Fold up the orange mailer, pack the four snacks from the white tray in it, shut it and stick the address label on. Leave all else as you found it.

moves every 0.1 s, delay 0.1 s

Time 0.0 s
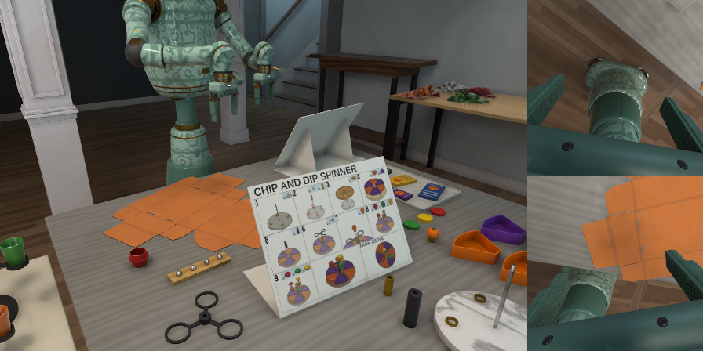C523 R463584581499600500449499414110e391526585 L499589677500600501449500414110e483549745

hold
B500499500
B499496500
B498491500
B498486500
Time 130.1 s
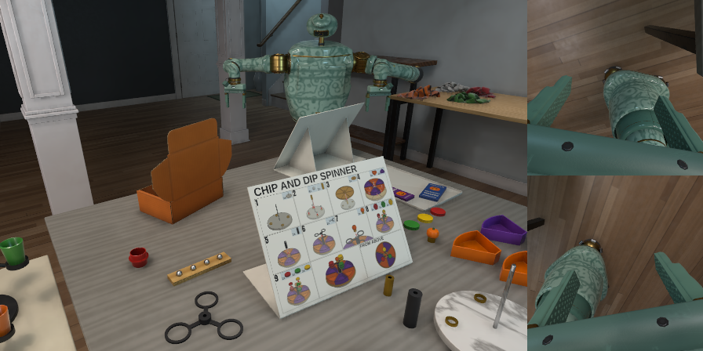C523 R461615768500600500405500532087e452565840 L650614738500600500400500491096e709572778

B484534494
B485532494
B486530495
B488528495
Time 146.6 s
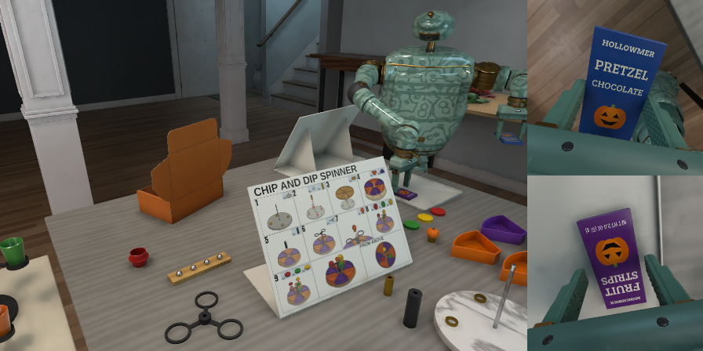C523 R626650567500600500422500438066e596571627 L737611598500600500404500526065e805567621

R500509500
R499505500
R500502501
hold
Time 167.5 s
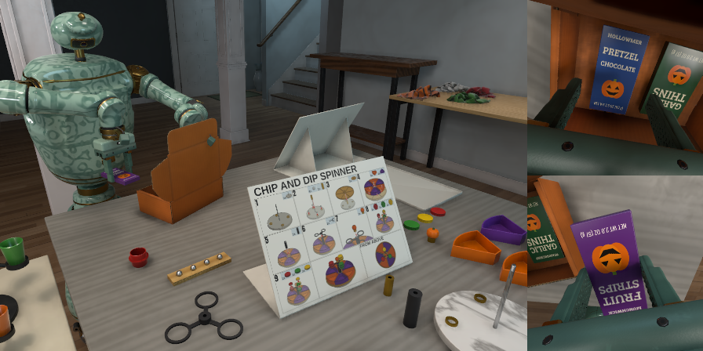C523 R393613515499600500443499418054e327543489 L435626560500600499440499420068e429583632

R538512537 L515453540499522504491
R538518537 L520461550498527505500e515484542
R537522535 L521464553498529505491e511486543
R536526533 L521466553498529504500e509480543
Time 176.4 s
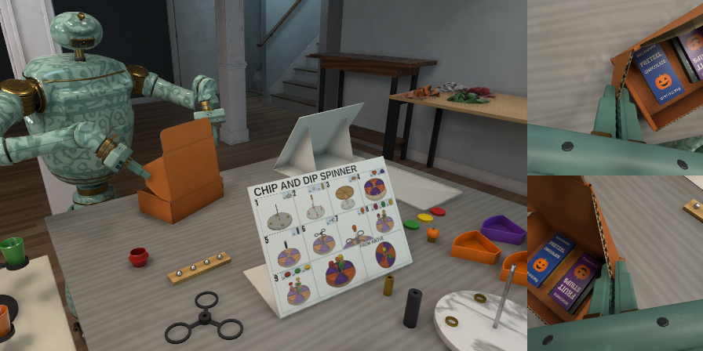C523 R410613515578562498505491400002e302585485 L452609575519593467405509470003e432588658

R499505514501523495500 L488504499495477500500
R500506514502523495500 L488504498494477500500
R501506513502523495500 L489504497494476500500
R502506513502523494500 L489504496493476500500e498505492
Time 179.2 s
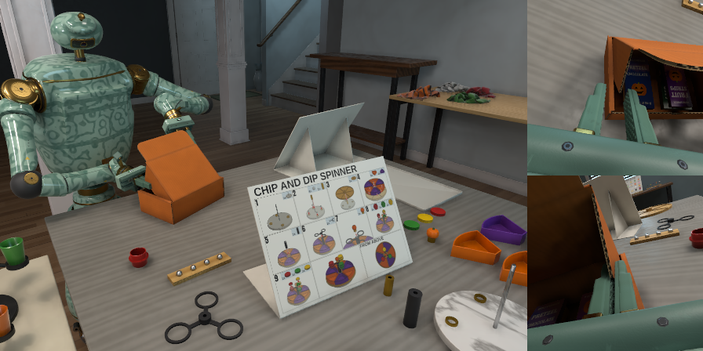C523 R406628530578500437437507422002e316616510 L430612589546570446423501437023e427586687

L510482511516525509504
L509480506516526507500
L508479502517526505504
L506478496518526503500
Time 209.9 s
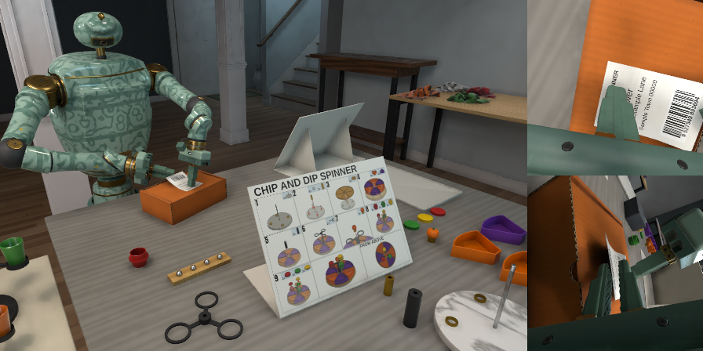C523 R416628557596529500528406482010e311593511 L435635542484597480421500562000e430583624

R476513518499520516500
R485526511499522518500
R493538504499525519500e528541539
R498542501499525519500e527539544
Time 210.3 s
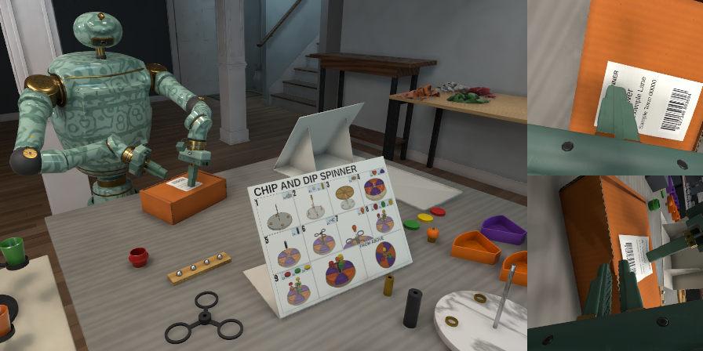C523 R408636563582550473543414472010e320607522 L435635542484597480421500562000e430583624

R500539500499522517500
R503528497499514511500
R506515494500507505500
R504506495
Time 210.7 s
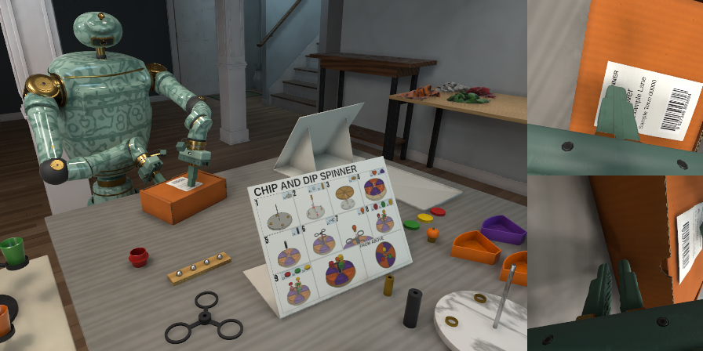C523 R409650562561564453550423461010e327616534 L435635542484597480421500562000e430583624

R501502498
hold
hold
hold
L496503502
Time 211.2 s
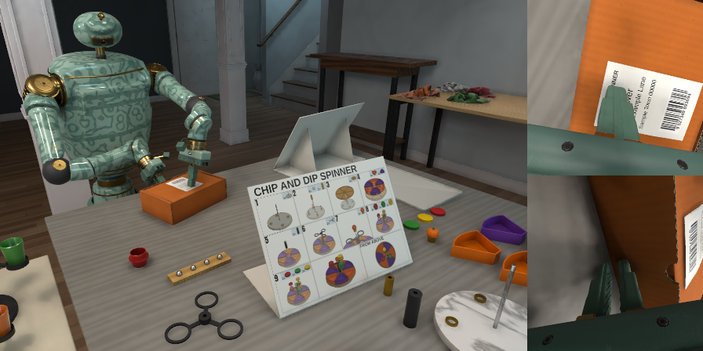C523 R410651561560564453550423460010e327616534 L435635542484597480421500562000e430583624

L492503505
L487503509501499500500
L482503513
L480503514
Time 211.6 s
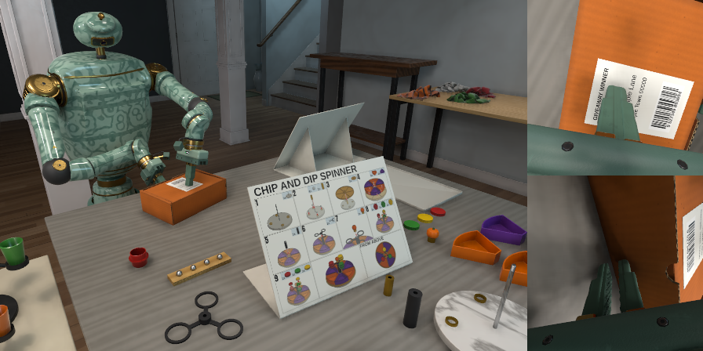C523 R410651561560564453550423460010e327616534 L431635545485597479421501561000e433585628

L478503515
L478503515
L479502515
L480502514
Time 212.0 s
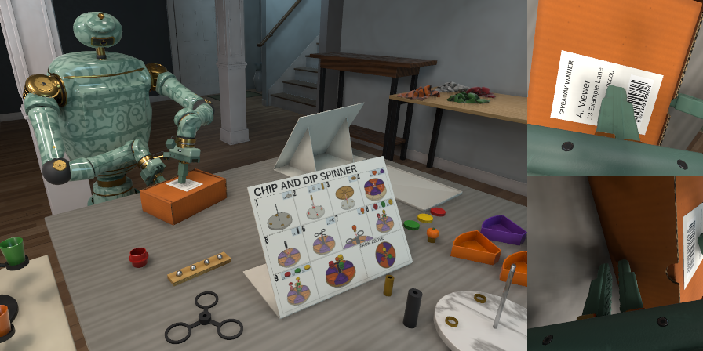C523 R410651561560564453550423460010e327616534 L423635551485597479421501561000e436588634

L482502512
L487502509
L491502506
L494502503
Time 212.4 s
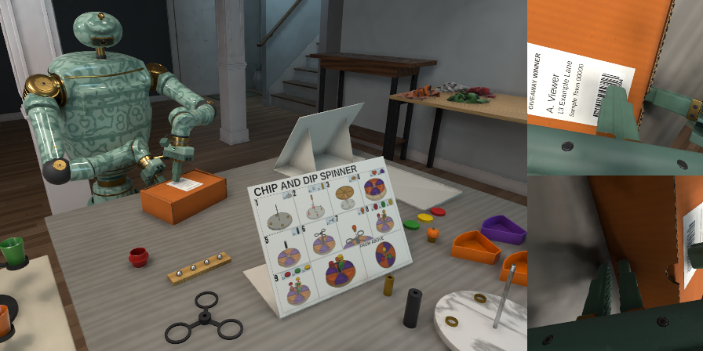C523 R410651561560564453551423460010e327616534 L418635555485597479421501561000e437589637

hold
hold
hold
L499495500
L500485501501501500510
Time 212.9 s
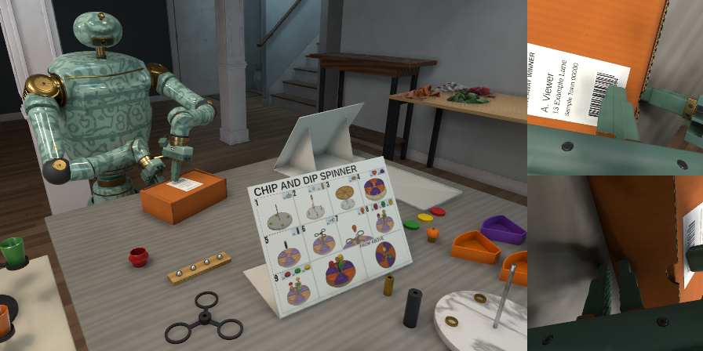C523 R410651561560564453550423460010e327616534 L418635555485597480421500561000e437589637

L506466504501500499509
R498497501499500500508 L513454511502500498530
R492479505498500497500 L527459523505500496500
R487459509496500493514e497506505 L540472533508500495540
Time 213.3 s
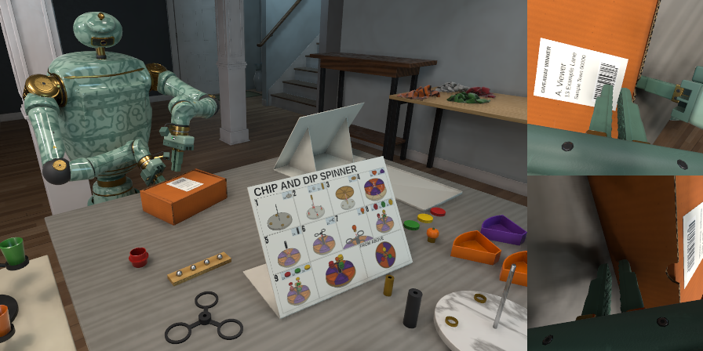C523 R410650561561564452550423461018e326616534 L422621559487597482421501561031e443578640

R490445507493500490500e501504506 L547479539509500494527
R499439500490500488528e508500505 L549481540509501494534
R508436493488501485500e514492499 L549481540509501494500
R513441489488501484500e517486494 L545482537509500494500
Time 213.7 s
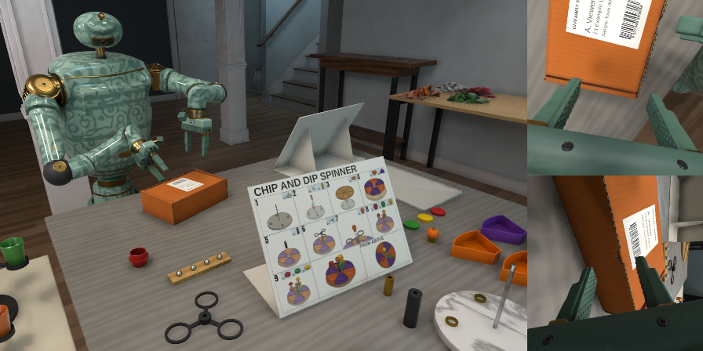C523 R408626563569549447539413470060e329616535 L442612575495600494422500562090e449569650

R509462491492500489500 L529488524
R503485496496500495500 L511495509503500498500
hold
hold
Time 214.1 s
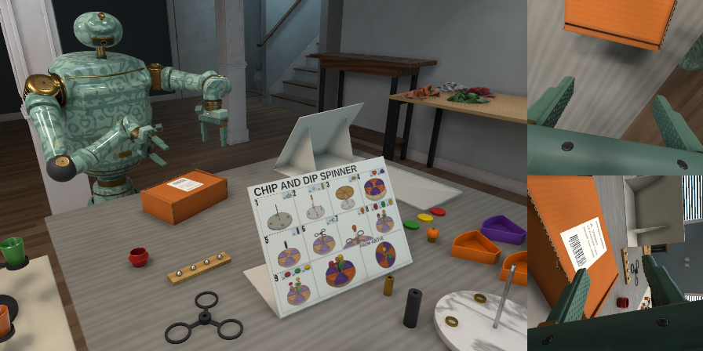C523 R411613560574534442527406479060e331613533 L452609583499600500422499562090e451565653

hold
hold
hold
hold
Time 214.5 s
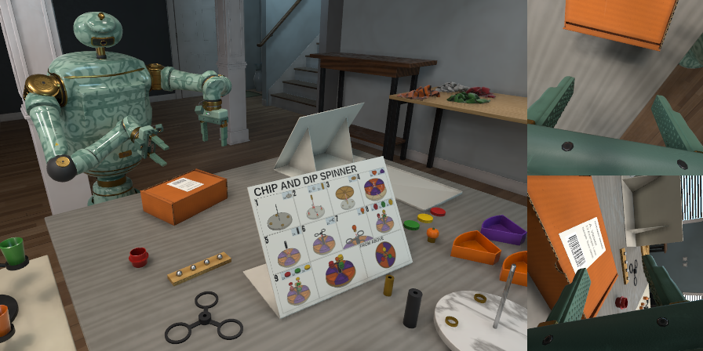C523 R411613560574534442527406479060e331613533 L452609583500600501422499562090e451565653

hold
hold
hold
hold
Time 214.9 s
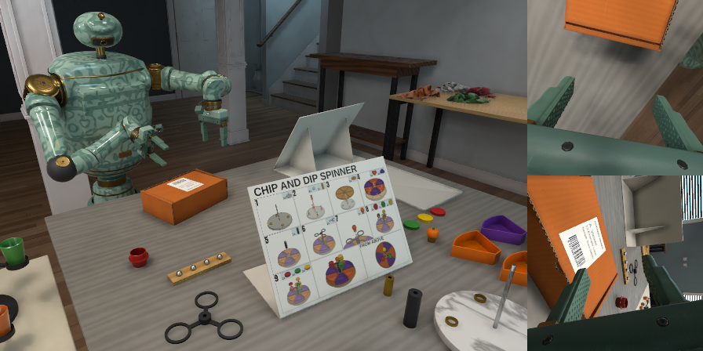C523 R411613560574534442527406479060e331613533 L452609583500600501422499562090e451565653

done
